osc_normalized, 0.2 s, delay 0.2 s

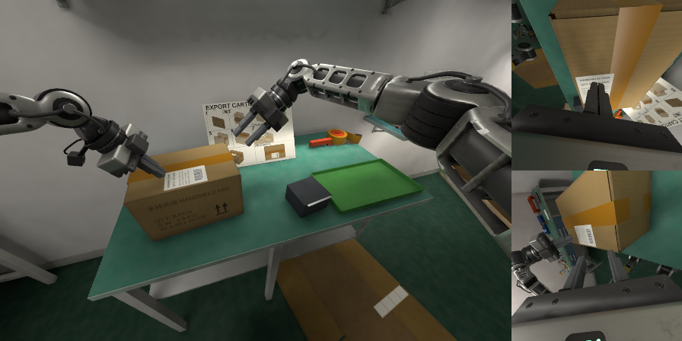R 550 -37 291, -16 73 -67, 14 -65 -75, 40. L 501 194 231, 20 -39 -90, 98 0 22, 0. Base. Head -8 40. Camera 125 -11 527, 76 -11 -64, -14 -99 0

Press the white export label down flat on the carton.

[0.035, -0.165, 0.084, 0.000, 0.000, 0.000, 0.27, -0.041, 0.178, 0.091, 0.000, 0.000, 0.000, 0.27, 0.000, 0.000, 0.000, 0.000, 0.000]
